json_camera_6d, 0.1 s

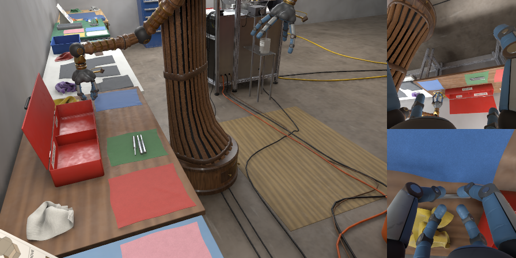R -629 -192 1726, 4 86 51, -32 49 -81, 39, tips 0 -29 179, 29 0 179, 0 29 179, -29 0 179. L 385 -435 1419, -31 82 47, 70 54 -47, 195, tips 0 110 179, 146 0 157, 0 -110 179, -146 0 157. Base. Camera 1599, -3 -86 -51
{"right": {"position": [-0.629, -0.192, 1.726], "rotation": [0.947, 0.125, -0.295, -0.317, 0.493, -0.810], "gripper": 0.039, "thumb": [0.000, -0.029, 0.179], "index": [0.029, 0.000, 0.179], "middle": [0.000, 0.029, 0.179], "ring": [-0.029, 0.000, 0.179]}, "left": {"position": [0.385, -0.435, 1.419], "rotation": [0.639, -0.187, 0.746, 0.703, 0.536, -0.468], "gripper": 0.195, "thumb": [0.000, 0.110, 0.179], "index": [0.146, 0.000, 0.157], "middle": [0.000, -0.110, 0.179], "ring": [-0.146, 0.000, 0.157]}, "base": [0.000, 0.000, 0.000]}

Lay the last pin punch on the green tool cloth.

{"right": {"position": [-0.643, -0.182, 1.729], "rotation": [0.947, 0.132, -0.292, -0.319, 0.489, -0.812], "gripper": 0.039, "thumb": [0.000, -0.029, 0.179], "index": [0.028, 0.000, 0.179], "middle": [0.000, 0.029, 0.179], "ring": [-0.029, 0.000, 0.179]}, "left": {"position": [0.384, -0.436, 1.419], "rotation": [0.639, -0.187, 0.746, 0.703, 0.536, -0.468], "gripper": 0.195, "thumb": [0.000, 0.110, 0.179], "index": [0.146, 0.000, 0.158], "middle": [0.000, -0.110, 0.179], "ring": [-0.146, 0.000, 0.157]}, "base": [0.000, 0.000, 0.000]}
